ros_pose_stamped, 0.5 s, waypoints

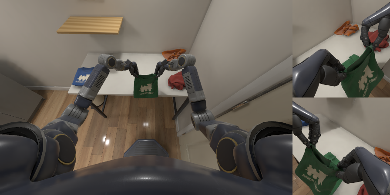R 577 -72 180, -11 36 -93, 94 35 2, 0, tips 15 36 125, 23 51 126, 3 50 126, -12 47 122, -28 88 110. L 576 64 181, -12 -36 -93, -93 37 -3, 0, tips 15 -39 124, 21 -51 126, 3 -48 125, -13 -47 122, -28 -49 109. Base. Head 0 60. Camera 101 0 695, 50 0 -87, 0 -100 0
right_pose: {position: {x: 0.5768, y: -0.0720, z: 0.1801}, orientation: {x: -0.556, y: -0.809, z: -0.118, w: 0.151}}
right_gripper: {position: 0.0000}
right_thumb: {thumb_x: 0.0150, thumb_y: 0.0364, thumb_z: 0.1253}
right_index: {index_x: 0.0229, index_y: 0.0506, index_z: 0.1258}
right_middle: {middle_x: 0.0033, middle_y: 0.0499, middle_z: 0.1256}
right_ring: {ring_x: -0.0124, ring_y: 0.0467, ring_z: 0.1217}
right_little: {little_x: -0.0279, little_y: 0.0882, little_z: 0.1096}
left_pose: {position: {x: 0.5757, y: 0.0635, z: 0.1808}, orientation: {x: 0.547, y: -0.814, z: 0.119, w: 0.151}}
left_gripper: {position: 0.0000}
left_thumb: {thumb_x: 0.0153, thumb_y: -0.0392, thumb_z: 0.1241}
left_index: {index_x: 0.0215, index_y: -0.0507, index_z: 0.1258}
left_middle: {middle_x: 0.0027, middle_y: -0.0483, middle_z: 0.1255}
left_ring: {ring_x: -0.0126, ring_y: -0.0470, ring_z: 0.1218}
left_little: {little_x: -0.0280, little_y: -0.0486, little_z: 0.1094}
base: {forward: 0.0000, left: 0.0000, turn_left: 0.000}
head: {pan: -0.002, tilt: 1.046}

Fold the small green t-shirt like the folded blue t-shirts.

right_pose: {position: {x: 0.6269, y: -0.0756, z: 0.1403}, orientation: {x: -0.559, y: -0.808, z: -0.117, w: 0.147}}
right_gripper: {position: 0.0004}
right_thumb: {thumb_x: 0.0191, thumb_y: 0.0686, thumb_z: 0.1099}
right_index: {index_x: 0.0184, index_y: 0.0319, index_z: 0.1171}
right_middle: {middle_x: 0.0047, middle_y: 0.0408, middle_z: 0.1208}
right_ring: {ring_x: -0.0125, ring_y: 0.0477, ring_z: 0.1217}
right_little: {little_x: -0.0277, little_y: 0.0892, little_z: 0.1096}
left_pose: {position: {x: 0.6273, y: 0.0606, z: 0.1405}, orientation: {x: 0.582, y: -0.797, z: 0.095, w: 0.131}}
left_thumb: {thumb_x: 0.0183, thumb_y: -0.0676, thumb_z: 0.1107}
left_index: {index_x: 0.0187, index_y: -0.0332, index_z: 0.1177}
left_middle: {middle_x: 0.0047, middle_y: -0.0395, middle_z: 0.1206}
left_ring: {ring_x: -0.0126, ring_y: -0.0477, ring_z: 0.1218}
left_little: {little_x: -0.0279, little_y: -0.0494, little_z: 0.1094}
base: {forward: 0.0010, left: 0.0002, turn_left: 0.000}
head: {pan: -0.003, tilt: 1.044}
